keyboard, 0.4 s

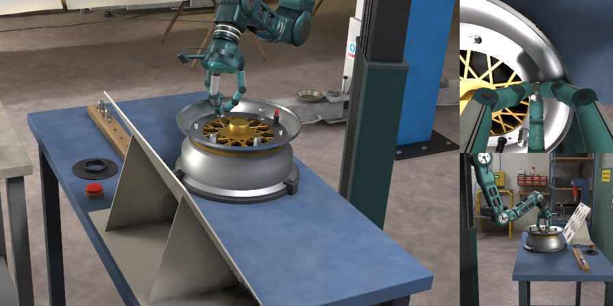R 10 683 1654, 0 100 0, 37 0 93, 10, tips 0 -14 152, 11 6 152, -12 7 152. Base. Camera 813, 2 44 90, 100 -4 0

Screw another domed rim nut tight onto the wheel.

> r6 w1 q31 z6 thumb 0 -8 1 index 8 5 3 middle -8 5 2
